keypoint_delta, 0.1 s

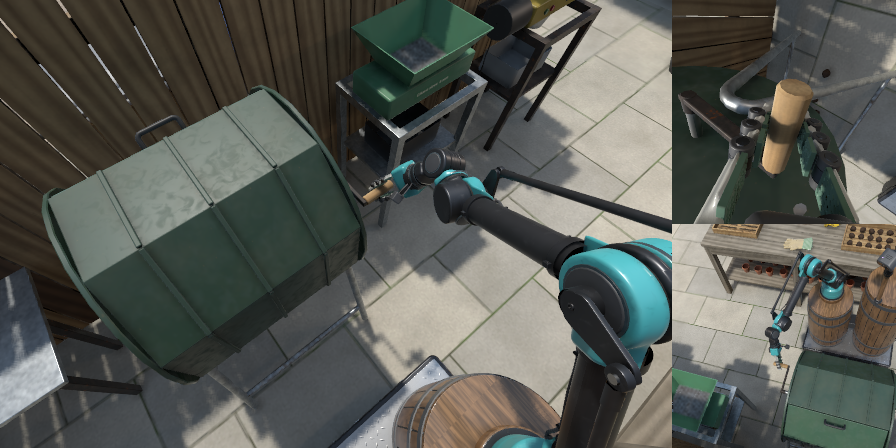R 103 852 573, -53 81 26, 50 54 -67, 26. Camera 1693, -2 88 48, 100 2 0

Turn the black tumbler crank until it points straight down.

R496557505504503494478478530
